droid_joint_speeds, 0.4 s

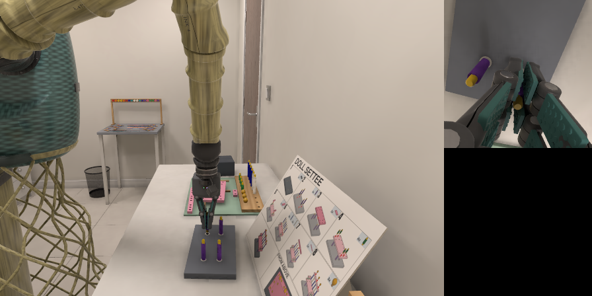R joints 111 36 24 119 -102 -36 5, 572 -258 62, 0 0 -100, -96 27 0, 4. Torso joints 820. Base. Camera 412 -1042 493, 25 94 -25, 97 -25 0

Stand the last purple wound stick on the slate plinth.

[-0.02, -0.01, 0.00, -0.01, -0.01, 0.01, 0.01, 0.99, 0.000, 0.000, 0.000, 0.000]
